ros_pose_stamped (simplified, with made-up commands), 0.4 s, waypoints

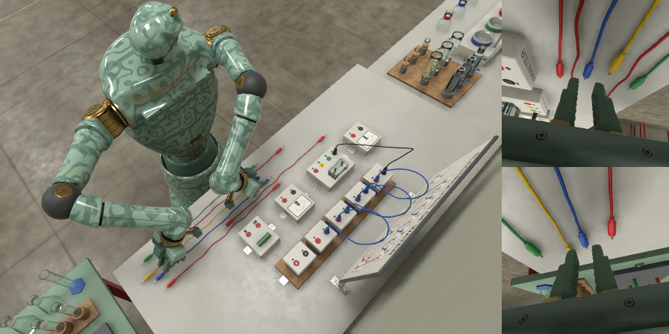R 508 -386 834, 1 -57 -82, 100 0 1, 18. L 506 33 833, 1 60 -80, -100 1 0, 18. Base. Camera 968 -283 1854, -44 28 -85, 68 73 -11
right_pose: {position: {x: 0.5079, y: -0.3863, z: 0.8342}, orientation: {x: 0.675, y: 0.675, z: -0.205, w: 0.216}}
right_gripper: {position: 0.0183}
left_pose: {position: {x: 0.5058, y: 0.0329, z: 0.8330}, orientation: {x: -0.669, y: 0.674, z: 0.220, w: 0.224}}
left_gripper: {position: 0.0183}
base: {forward: 0.0000, left: 0.0000, turn_left: 0.000}

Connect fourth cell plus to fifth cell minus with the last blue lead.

right_pose: {position: {x: 0.5068, y: -0.4125, z: 0.7969}, orientation: {x: 0.675, y: 0.675, z: -0.205, w: 0.216}}
left_pose: {position: {x: 0.5016, y: 0.0565, z: 0.7940}, orientation: {x: -0.671, y: 0.674, z: 0.217, w: 0.221}}
left_gripper: {position: 0.0189}
base: {forward: 0.0000, left: -0.0001, turn_left: 0.000}
